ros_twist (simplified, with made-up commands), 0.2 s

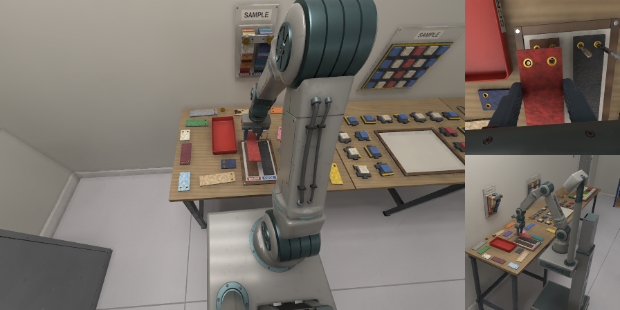R 477 17 107, 2 7 -100, -2 -100 -7, 47. Base. Head -5 56. Camera -6 144 695, 56 -5 -83, -9 -100 0

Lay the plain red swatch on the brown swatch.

twist: {linear: {x: 0.004, y: -0.003, z: -0.041}, angular: {x: 0.00, y: 0.00, z: 0.00}}
gripper: {position: 0.037}
cmd_vel: {linear: {x: 0.000, y: 0.000}, angular: {z: 0.00}}
head: {pan: 0.00, tilt: 0.00}
